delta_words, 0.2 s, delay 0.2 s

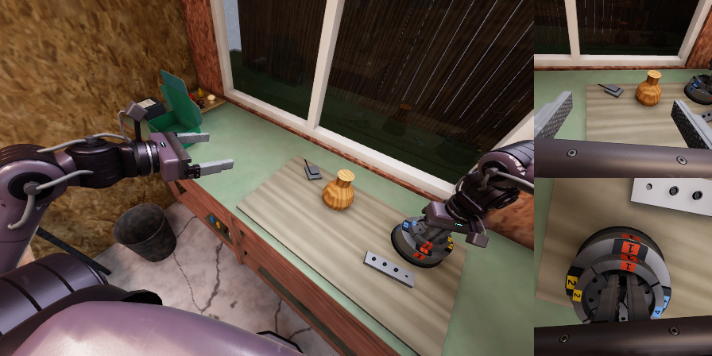R 455 537 270, 0 100 0, -96 0 28, 8. L -118 300 361, 78 31 54, 58 -3 -81, 110. Base. Camera 637, 0 74 68, 100 0 0

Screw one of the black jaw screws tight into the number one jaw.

R left 1 down 1 cw 40 close 8 L left 1
